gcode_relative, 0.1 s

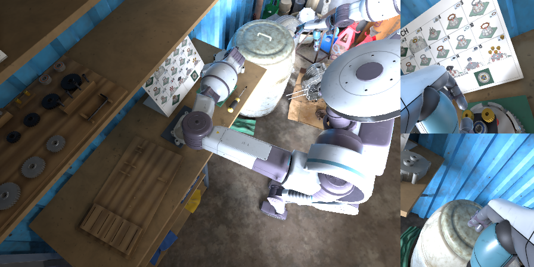R 299 -654 151, -1 0 -100, 94 -35 0, 119, tips 21 -14 152, 30 130 154, 6 130 155. L 696 -213 99, -1 -1 -100, -97 -25 1, 8, tips 24 -38 133, 26 -78 136, 8 -54 93. Base. Camera 324 556 1185, 23 -37 -90, -89 -44 -5

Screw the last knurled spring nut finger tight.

T2 G91 G1 X-0.8 Y-0.3 Z-0.3 A0.1 B0.1 C9.3 S7.8
